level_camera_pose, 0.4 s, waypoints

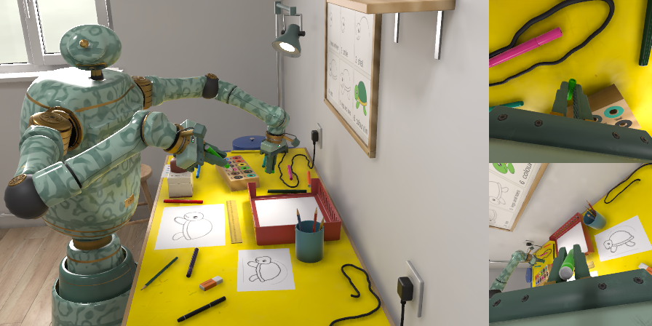R -77 436 1224, 71 54 46, 4 62 -78, 12. L 67 726 1890, -14 99 7, -57 -2 -82, 11. Base. Camera 769, -2 35 94, 100 4 0
R481609556571554546504562422012 L517682723486599507443498418011 B500500500

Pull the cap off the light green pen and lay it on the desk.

R481609556571554545503561421000 L517688725486598511440500420000
